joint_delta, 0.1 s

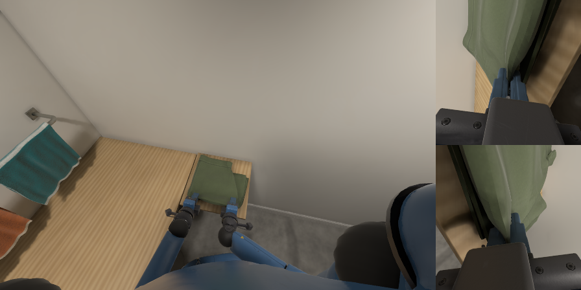R joints -45 -19 92 -60 -60 1, 402 -129 693, 78 -28 -56, 53 -19 83, 10. L joints -26 -19 94 -14 -21 -73, 449 55 705, 77 -29 -56, -53 19 -83, 7. Torso joints 796. Base. Head -8 52. Camera 105 -11 1555, 61 -9 -79, -14 -99 0

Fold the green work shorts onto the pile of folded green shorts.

R499499501500499500496 L500499503500498500498
